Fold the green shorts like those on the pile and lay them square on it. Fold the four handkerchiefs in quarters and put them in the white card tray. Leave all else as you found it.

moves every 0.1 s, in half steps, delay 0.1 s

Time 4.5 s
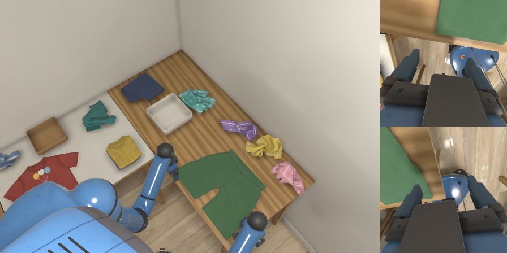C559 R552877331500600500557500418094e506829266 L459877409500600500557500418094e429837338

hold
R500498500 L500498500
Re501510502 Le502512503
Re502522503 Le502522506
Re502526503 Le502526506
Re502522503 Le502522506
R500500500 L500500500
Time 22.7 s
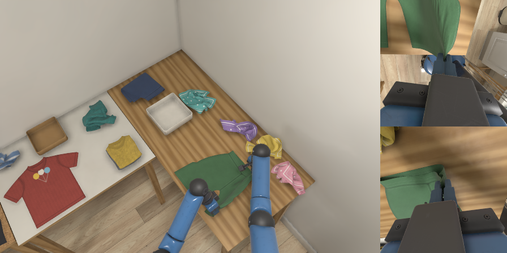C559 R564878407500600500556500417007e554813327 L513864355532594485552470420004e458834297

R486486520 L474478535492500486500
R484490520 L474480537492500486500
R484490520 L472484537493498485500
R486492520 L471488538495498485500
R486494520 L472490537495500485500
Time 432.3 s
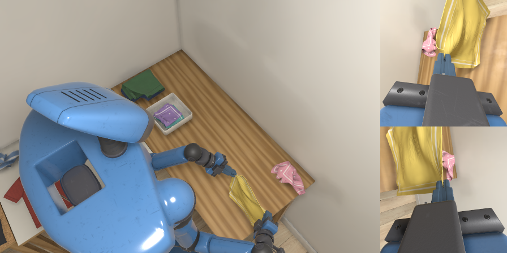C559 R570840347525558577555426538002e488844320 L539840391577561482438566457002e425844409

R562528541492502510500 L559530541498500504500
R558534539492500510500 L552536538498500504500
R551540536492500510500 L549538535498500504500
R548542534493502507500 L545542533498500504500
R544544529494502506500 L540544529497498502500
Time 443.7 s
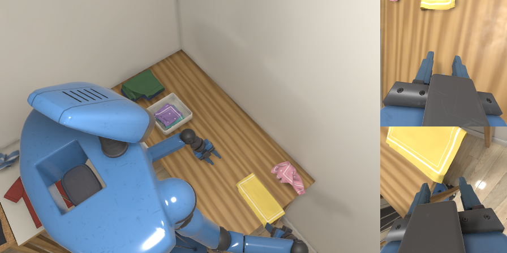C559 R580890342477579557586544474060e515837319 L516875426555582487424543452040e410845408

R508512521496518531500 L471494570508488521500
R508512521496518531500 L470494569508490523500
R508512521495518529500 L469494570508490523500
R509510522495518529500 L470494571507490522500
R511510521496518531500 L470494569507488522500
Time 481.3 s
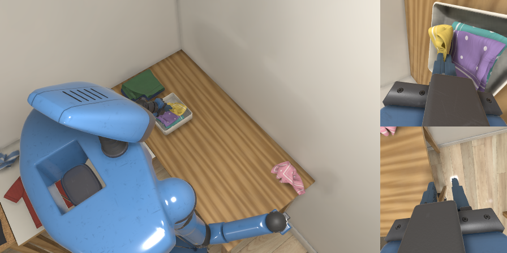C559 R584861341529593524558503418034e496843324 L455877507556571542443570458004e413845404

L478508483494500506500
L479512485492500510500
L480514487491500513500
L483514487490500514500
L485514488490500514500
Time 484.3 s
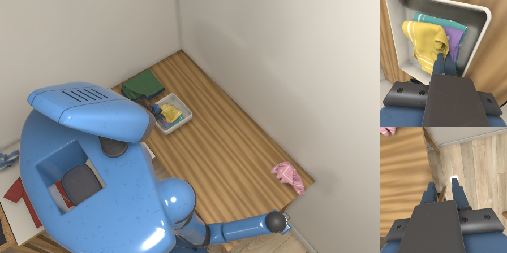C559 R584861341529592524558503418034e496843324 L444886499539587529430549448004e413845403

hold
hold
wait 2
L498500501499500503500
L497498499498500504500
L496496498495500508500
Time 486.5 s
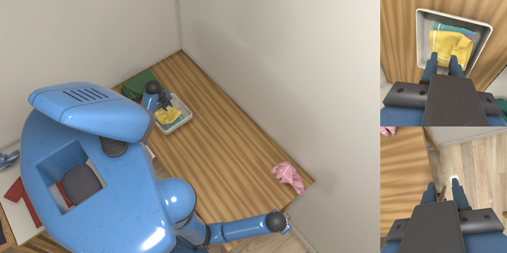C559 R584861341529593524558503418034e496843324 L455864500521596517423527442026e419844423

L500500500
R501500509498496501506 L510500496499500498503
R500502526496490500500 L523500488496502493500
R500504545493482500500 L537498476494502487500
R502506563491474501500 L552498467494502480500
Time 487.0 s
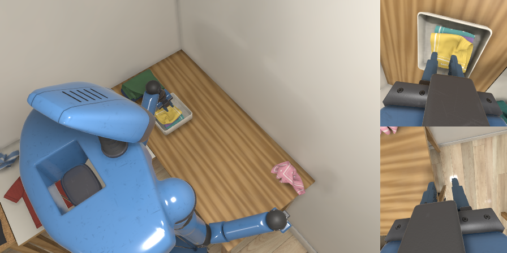C559 R584861344528593524561502420034e497843324 L457863499523596515423528443026e419844423

R502506574491468501500 L562496463495502477500
R502508577488468500500 L565496461492502477500
R502508577488468500500 L567496460492504477500
R502508577491466501500 L565496461492504477500
R501506575491468501500 L564496462492502477500
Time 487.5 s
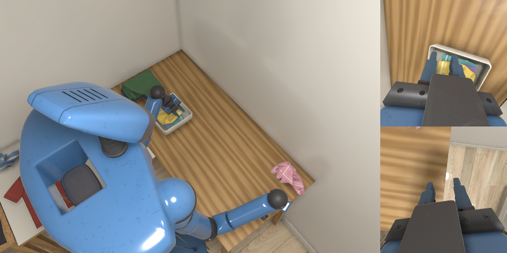C559 R585863366520596521583495444040e505840332 L476862487545589508429541442029e418845417

R502506574488468500500 L562496460492502477500
R502508574488468500500 L562494460491504475500
R501508573491468501500 L562494460491504475500
R504510562493472500500 L555492463487504480500
R505514542493480500500 L544486465476506484500
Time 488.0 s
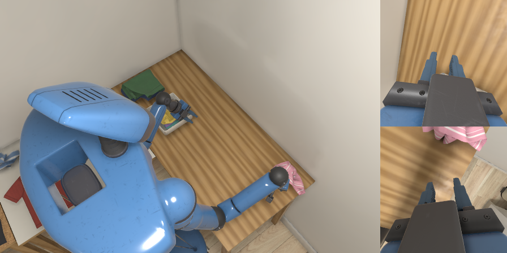C559 R585865385514598516595492470040e511837340 L492861477562578500437550440029e416845414

R504516528496484500500 L537484465470508486500
R504516526496486500500 L534484464468510487500
R506516525496486500500 L534484464469510489500
R504518526496486500500 L535484466471510488500
R506516527496486500500 L533484467471510488500
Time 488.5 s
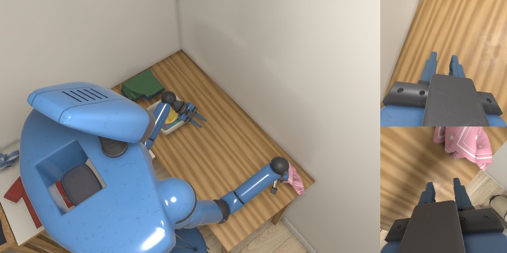C559 R587870394511599513599491487040e515834346 L503857467571567476438541433029e420844418

R507516526496484500500 L533482467469510489500
R506518525494484499500 L533482467468508487500
R504518526494486499500 L533482467468508487500
R504516526496486500500 L533482467469510489500
R506516527496486500500 L533480467469510489500
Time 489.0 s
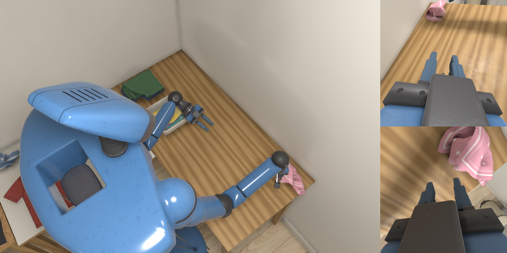C559 R588875401509599509600491502040e518831351 L512853458574547452436527428029e423843423

R504518526496486500500 L533480467469508489500
R506516525497484499500 L532482468471508488500
R504516526496484500500 L533482470470510486500
R506516527496486500500 L532480468468510487500
R506516527496486500500 L530480469469508489500
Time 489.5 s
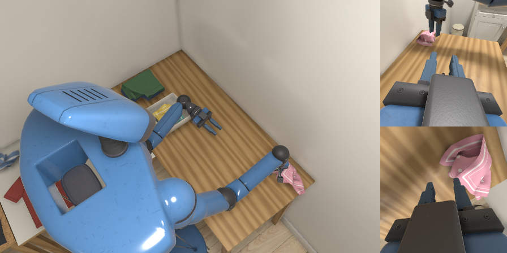C559 R590880409507600506598492517040e522826357 L522848449573521435432513428029e428842426

R504518526494486499500 L531480471469508489500
R505514523494486499500 L528484473472508489500
R505510516497490499500 L521486482480506491500
R502506511500494500500 L512490490487504494500
L504496495
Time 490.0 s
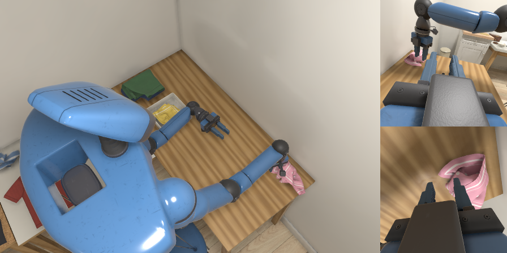C559 R591885415507600502595493529040e526820363 L530843442568496427427501432029e433841428

hold
hold
hold
R500512500500498500500
R501526502500494500500
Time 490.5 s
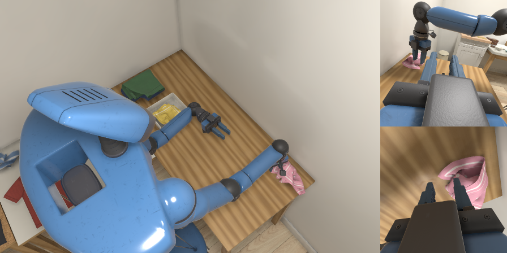C559 R591885416507600502595493530040e526820363 L530842441568493427427500432029e433841428

R501536502500492500500
R501540502500492500500
R498536501500492500500
R498528501500494500500
R500520500
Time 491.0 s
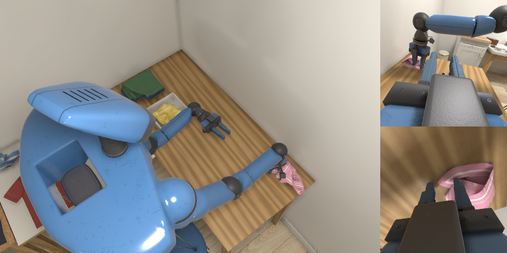C559 R591894416507600503593493537040e528818365 L531843441568493427427500432029e433841428

R500512500500498500500
hold
hold
hold
R500504500500500500480
R503504501
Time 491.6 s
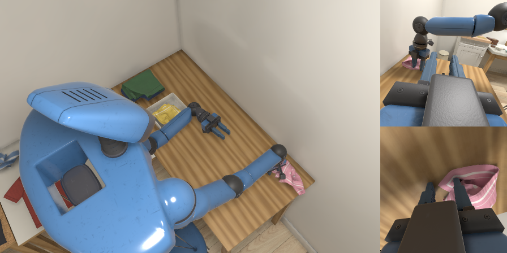C559 R591897417506600503592493539040e529816366 L530842441568493427427500432029e433841428

R507504503
R509504504
R509502504
R506502501
hold
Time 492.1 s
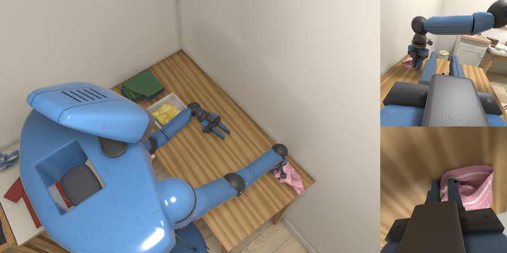C559 R593897417507600503592493539020e531814367 L530842441568493427427500432029e433841428

hold
R499502498500500500490
R500502500500500500490
R500502500500500500490
hold
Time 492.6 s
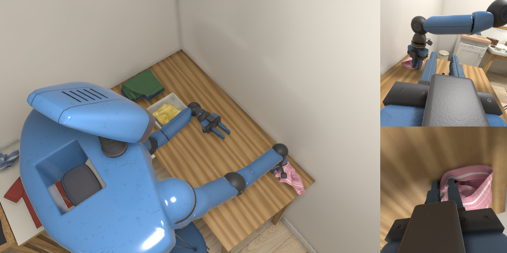C559 R593897417507600503592493539020e531813367 L530842441568493427427500432029e433841428

R499504498500500500495
R499504498500500500495
R496504498499500503495
R496504498
R499504498
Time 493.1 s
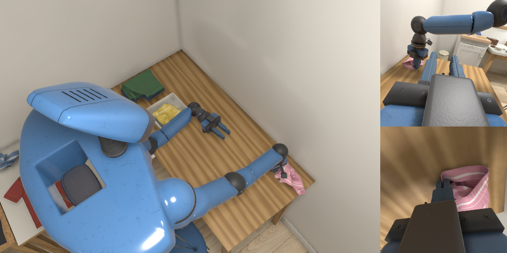C559 R594897418507600503592492539002e531813367 L530842441568493427427500432029e433841428

hold
hold
hold
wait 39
R502504499
R506504501
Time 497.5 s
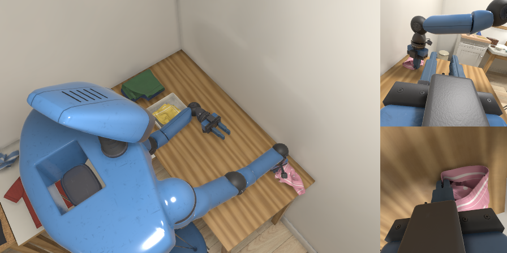C559 R594897418507600503592493539002e532812368 L530842441568493427427500432029e433841428

R507504503
R506504501
hold
hold
hold
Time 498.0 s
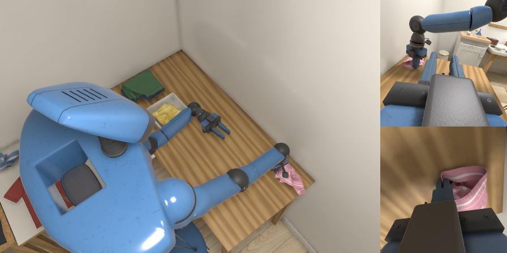C559 R595897418507600503592493539002e534809369 L530842441568493427427500432029e433841428

hold
R499502498
R497494499
R494484499
R490470499
R486458500502500499500
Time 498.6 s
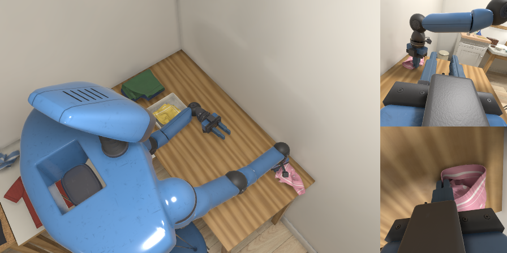C559 R594894418506600503592493539002e531814367 L531843441568493427427500432029e433841428

R486454500502498496500
R486454497504498495500
R488456496506496494500
R488458496507494493500
R488456496507492493500
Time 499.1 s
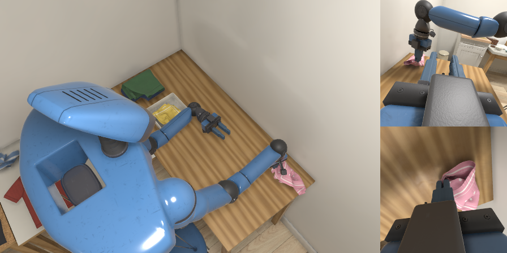C559 R591882418511599507590487541002e524822362 L530842441568493427427500432029e433841428

R487458494507492493500
R489466498506494494500
R492476498504496495500
R496488498
hold
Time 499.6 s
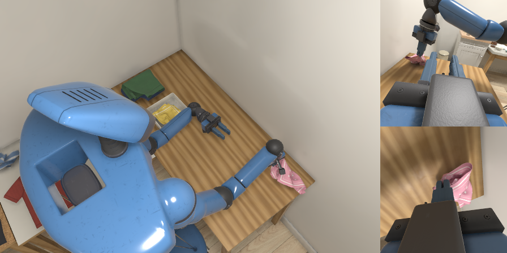C559 R588873417516598513587480545002e519828358 L530842441568493427427500432029e433841428

hold
hold
hold
hold
R497484499505498497500
R493468497509494492500
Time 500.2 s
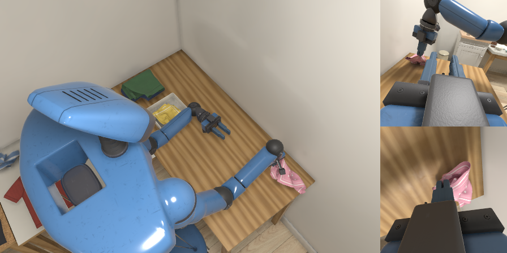C559 R588872417517597515587478545002e518829357 L530843441568493427427500432029e433841428

R491452494511490488500
R487440491515488486500
R486436490516488485500
R487434491515486483500
R487434491515486483500
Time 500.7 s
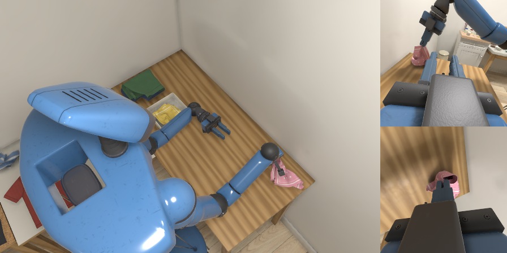C559 R585857415527592529578462550002e513833352 L530842441568493427427500432029e433841428

R487436491516486485500
R486436490516486485500
R484434489517486482500
R484434489517486482500
R485434488517486482500
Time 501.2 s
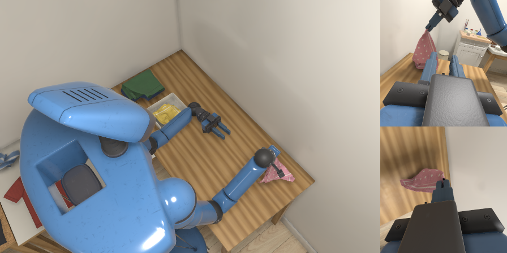C559 R581839412536581547563442552002e508837346 L531843441568493427427500432029e433841428

R484434489518486484500
R484434489518486484500
R484434489517486482500
R484434489517486482500
R480434487517486482500
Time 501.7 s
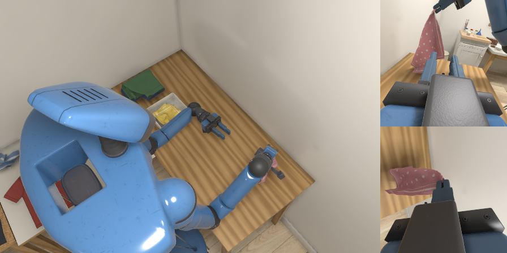C559 R576820409541565564545424548002e505839341 L530843441568493427427500432029e433841428

R477434486518484484500
R478436483518484484500
R478436483517486482500
R476436484517486482500
R476438484518486484500
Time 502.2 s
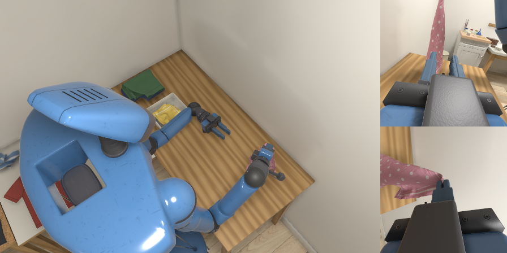C559 R570802404540546579525411539002e505840337 L530843441568493427427500432029e433841428

R480450487515488486500
R486464490510492489500
R492480495
hold
hold
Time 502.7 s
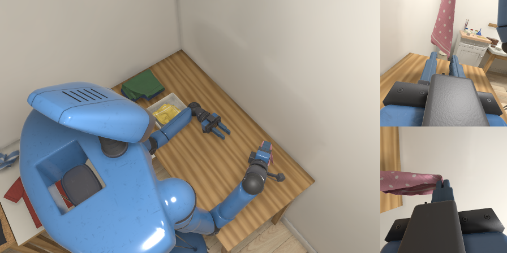C559 R566792402537534586513406532002e506840335 L530842441568493427427500432029e433841428

hold
hold
hold
hold
hold
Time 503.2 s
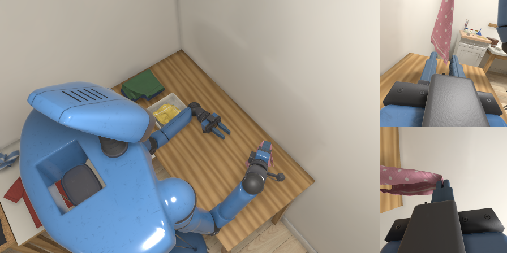C559 R566792402537534586513406532002e506840335 L530842441568493427427500432029e433841428

hold
hold
hold
hold
hold
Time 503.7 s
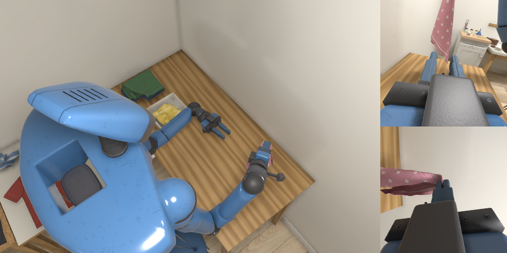C559 R566792402537534586513406532002e506840335 L530843441568493427427500432029e433841428

hold
hold
hold
hold
hold
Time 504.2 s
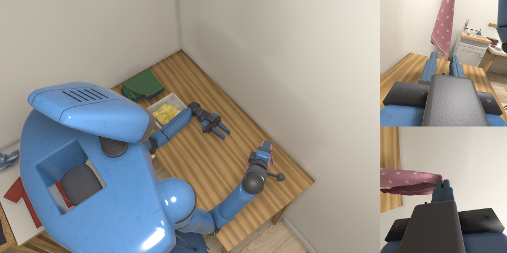C559 R566792402537534586513406532002e506840335 L530843441568493427427500432029e433841428

hold
hold
hold
hold
hold
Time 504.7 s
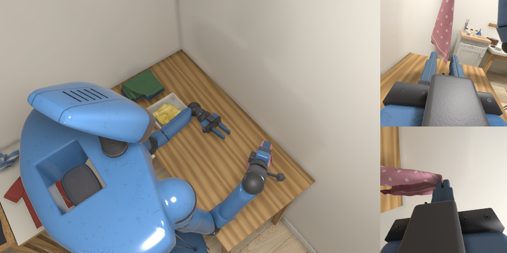C559 R566792402537534586513406532002e506840335 L530843441568493427427500432029e433841428

hold
hold
hold
hold
hold
